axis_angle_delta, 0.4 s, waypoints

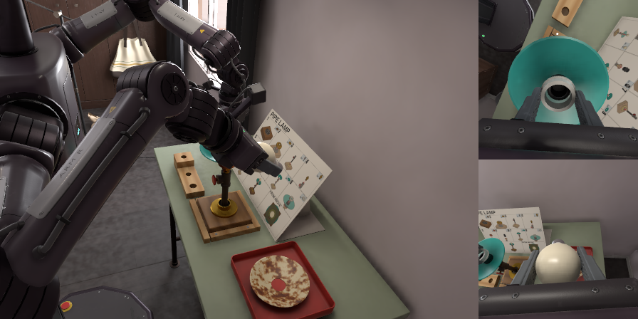R 483 -303 475, 74 20 -65, 18 -98 -10, 56. L 528 27 318, 0 0 -100, 90 43 0, 51. Base. Camera 225 -786 846, 32 76 -57, 94 -34 7

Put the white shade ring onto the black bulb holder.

right position: 0.0 0.0 0.0; gripper: 5.1
left position: 0.0 0.1 -0.7; rotation: 0.09 -0.04 -1.00 5.0; gripper: 4.5
base: 0.0 0.0 0.0
